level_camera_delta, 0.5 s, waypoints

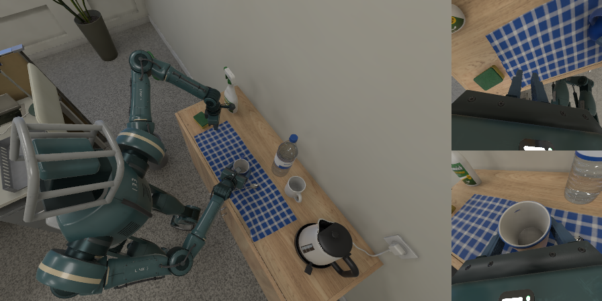R 45 993 445, 42 53 74, 87 -1 -49, 83. L -78 910 645, 1 100 1, -10 1 -100, 19. Camera 1855, -3 88 48, 100 3 0

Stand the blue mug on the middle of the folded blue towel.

R497497494500501500522 L500500500
